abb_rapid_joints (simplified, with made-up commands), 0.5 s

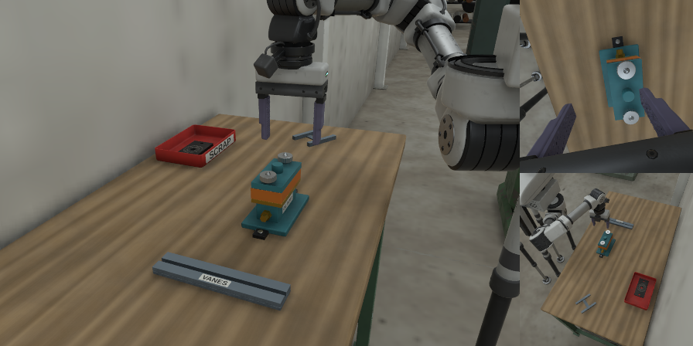R joints 72 112 -62 133 -55 94 154, 535 20 1063, 1 0 -100, 100 7 1, 80. Torso joints 611. Base. Camera 321 667 1316, 35 -83 -43, -92 -38 -2
MoveAbsJ [71.5,111.9,-61.7,132.8,-55.4,94.0,154.0], v10, fine, tool0;
g_MoveTo 79.8;
Set_torso [610.9];
Set_base [0.0,0.0,0.0];

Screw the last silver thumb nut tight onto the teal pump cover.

MoveAbsJ [80.3,109.3,-51.4,138.2,-48.3,98.5,153.8], v150, fine, tool0;
Set_base [0.0,-0.1,0.0];
